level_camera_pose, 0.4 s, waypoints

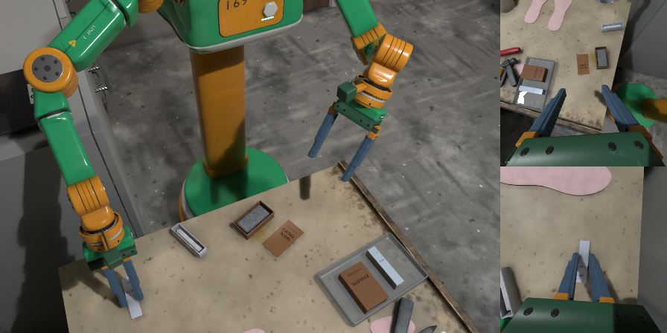R -224 770 301, 16 91 -37, -91 0 -41, 19. L 154 640 515, -37 85 -36, -70 0 71, 71. Camera 1360, 0 78 62, 100 0 0
R444693325516591463409500459019 L539660379463585464430500571071

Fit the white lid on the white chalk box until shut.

R447689331519591464412500453000 L538660379
